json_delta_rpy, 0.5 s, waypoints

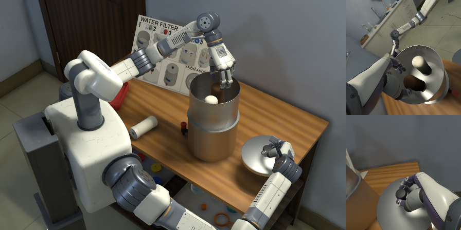R 637 -164 133, -9 76 -64, 99 12 0, 27, tips 16 25 124, 24 68 125, 6 66 125, -10 43 56, -22 41 51. L 581 90 311, 0 0 -100, 2 100 0, 54, tips 15 -12 124, 24 -81 125, 6 -82 125, -10 -40 66, -21 -39 59. Camera -209 -939 1370, 36 63 -69, 86 -51 -2

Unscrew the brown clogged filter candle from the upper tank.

{"right": {"position": {"x": -0.2, "y": 0.0, "z": 0.7}, "grip": 0.12, "thumb": {"thumb_x": 3.7, "thumb_y": 23.3, "thumb_z": -7.1}, "index": {"index_x": -1.9, "index_y": -12.8, "index_z": -3.8}, "middle": {"middle_x": -0.2, "middle_y": -9.4, "middle_z": -3.4}, "ring": {"ring_x": -0.3, "ring_y": -0.7, "ring_z": 0.3}, "little": {"little_x": 0.3, "little_y": 0.0, "little_z": -0.1}}, "left": {"position": {"x": 0.2, "y": 0.7, "z": -31.5}, "rotation": {"roll": -0.1, "pitch": 0.0, "yaw": -9.5}, "grip": 0.58, "thumb": {"thumb_x": 0.0, "thumb_y": 1.4, "thumb_z": -0.1}, "index": {"index_x": 0.1, "index_y": -0.4, "index_z": 0.0}, "middle": {"middle_x": 0.0, "middle_y": -0.6, "middle_z": -0.1}, "ring": {"ring_x": 0.0, "ring_y": 0.0, "ring_z": 0.2}, "little": {"little_x": 0.2, "little_y": 0.0, "little_z": 0.2}}}
